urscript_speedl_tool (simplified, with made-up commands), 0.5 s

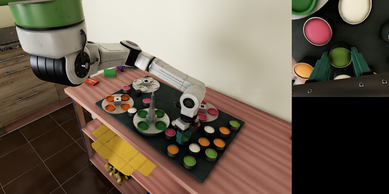R 187 649 572, 0 100 0, 80 0 61, 46. Base. Camera 684, 1 59 80, 100 -2 0

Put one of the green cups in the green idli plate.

speedl(in_tool([0.028, -0.010, -0.095, 0.00, 0.01, 0.14]), a=5)
rq_move(145)
set_base([0.000, 0.000, 0.000])
